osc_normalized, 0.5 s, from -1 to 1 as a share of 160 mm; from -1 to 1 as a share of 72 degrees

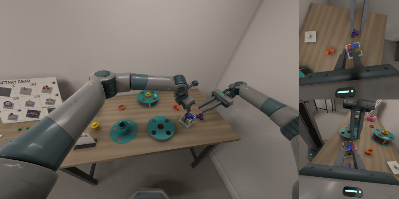R 604 -357 111, -23 84 -50, 96 26 0, 30. L 599 -252 115, 19 -42 -89, -88 -47 3, 24. Base. Head 0 41. Camera 139 -4 610, 75 0 -66, 0 -100 0

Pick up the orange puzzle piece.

[0.000, 0.000, 0.000, 0.000, 0.000, 0.000, 0.54, 0.513, 0.371, -0.090, -0.214, -0.042, -0.273, 0.63, 0.000, 0.000, 0.000, 0.000, 0.000]
